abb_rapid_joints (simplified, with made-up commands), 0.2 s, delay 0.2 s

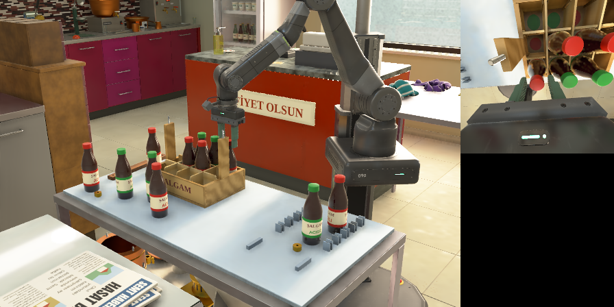R joints 77 41 84 0 55 -33, 106 -515 183, 0 0 -100, -70 -72 0, 43. Torso joints 499. Base. Camera 1703 -574 724, -94 4 -34, 5 100 -2
MoveAbsJ [77.5,41.3,84.0,-0.3,55.0,-33.0], v10, fine, tool0;
g_MoveTo 43.5;
Set_torso [499.3];
Set_base [0.0,0.0,0.0];

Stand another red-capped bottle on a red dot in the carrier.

MoveAbsJ [77.1,37.0,82.3,-0.3,60.9,-32.7], v200, fine, tool0;
Set_base [-0.1,0.0,0.0];
